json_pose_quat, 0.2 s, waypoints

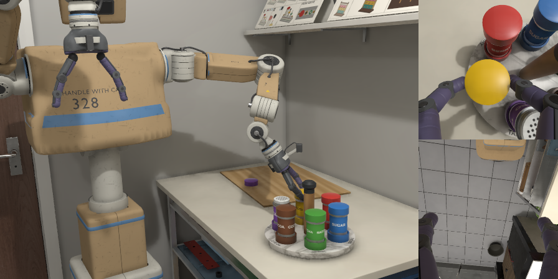R 394 -113 469, 0 0 -100, 0 100 0, 126, tips 0 -74 146, 0 74 147. L 362 511 114, 40 41 -82, 71 -70 0, 48, tips 0 32 145, 0 -33 146. Base. Camera 1365 -340 568, -86 46 -21, 48 88 -4
{"right": {"position": [0.394, -0.113, 0.469], "rotation": [0.001, 0.000, -1.000, 0.001], "gripper": 0.126, "thumb": [0.000, -0.074, 0.146], "index": [0.000, 0.074, 0.147]}, "left": {"position": [0.362, 0.511, 0.114], "rotation": [0.116, -0.880, -0.370, -0.274], "gripper": 0.048, "thumb": [0.000, 0.032, 0.145], "index": [0.000, -0.033, 0.146]}, "base": [0.000, 0.000, 0.000]}

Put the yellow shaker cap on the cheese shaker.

{"right": {"position": [0.393, -0.114, 0.469], "rotation": [0.000, 0.000, -1.000, 0.001]}, "left": {"position": [0.360, 0.509, 0.104], "rotation": [0.115, -0.881, -0.370, -0.272], "gripper": 0.034, "thumb": [0.000, 0.001, 0.134], "index": [0.000, 0.011, 0.127]}}
